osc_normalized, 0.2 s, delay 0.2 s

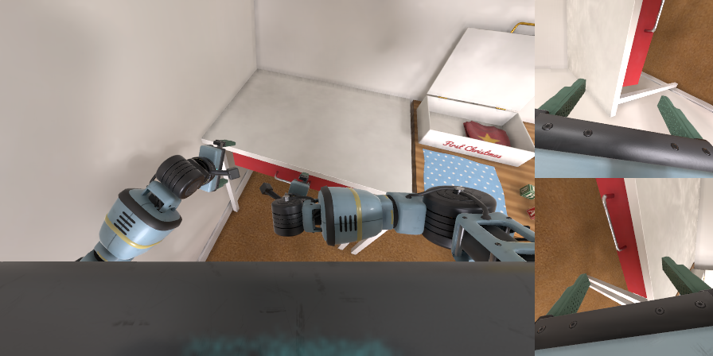R 482 -103 173, 69 -27 -67, 62 -25 74, 110. L 540 122 252, 71 -28 -64, -60 24 -77, 110. Base. Head 0 55. Camera 144 0 736, 57 0 -82, 0 -100 0

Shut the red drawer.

[-0.142, -0.024, 0.148, 0.000, 0.000, 0.000, -1.00, -0.006, 0.000, 0.004, 0.000, 0.000, 0.000, -1.00, 0.000, 0.000, 0.000, 0.000, 0.000]
